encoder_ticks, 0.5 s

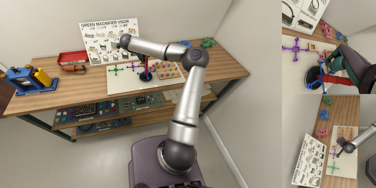R joints 22 61 73 75 -98 93 79, 655 34 113, -13 -26 -96, 81 -59 5, 0, tips 15 40 124, 17 50 125, 7 45 63, -10 43 56, -22 42 51. Torso joints 628. Base. Camera 15 144 643, 57 -8 -82, -13 -99 0
2293,2737,2875,2906,928,3109,2949,0,15,40,124,17,50,125,7,45,63,-10,43,56,-22,42,51,628,0,0,2048

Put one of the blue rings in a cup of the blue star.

2291,2753,2878,2900,919,3116,2943,0,16,49,121,19,41,122,7,45,63,-11,43,56,-22,42,51,628,0,0,2048
